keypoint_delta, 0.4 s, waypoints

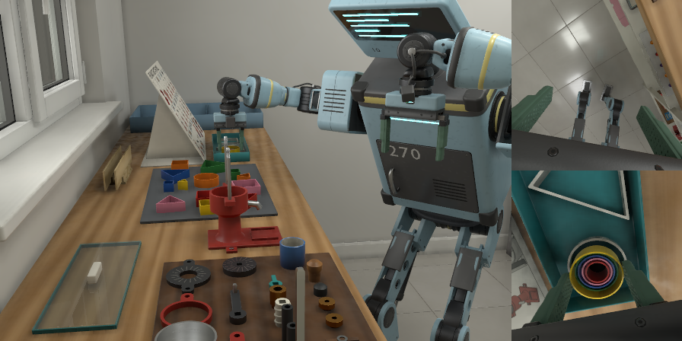R -97 436 1828, -1 100 -1, 100 1 10, 65. L 326 277 1098, 0 100 0, -78 0 63, 110. Base. Camera 1328, -1 28 96, 100 2 0

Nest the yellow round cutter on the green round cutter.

R500511500506499501494499499 L500500500 B500500500
